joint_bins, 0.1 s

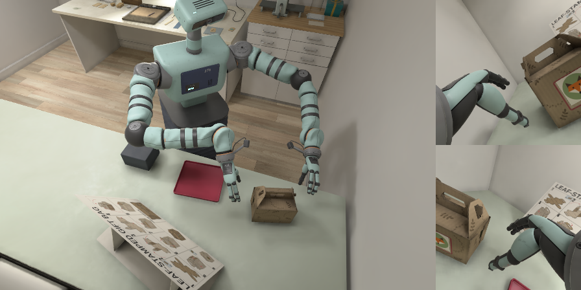R joints 86 43 -66 94 69 -98 140, 642 -88 123, 29 27 -92, 82 -56 9, 71, tips 13 -2 105, 18 81 106, 4 81 105. L joints 83 53 -82 68 38 5 66, 734 148 110, 44 -49 -76, -74 29 -61, 75, tips 13 4 105, 18 -83 106, 3 -83 106. Torso joints 212. Base. Camera 993 -359 872, -58 30 -76, 44 90 2

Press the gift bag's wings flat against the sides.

131 134 130 139 137 119 135 252 128 128 128 128 129 128 128 128 128 127 140 131 143 130 124 129 250 128 128 128 128 128 128 128 128 128 128 128 128 128
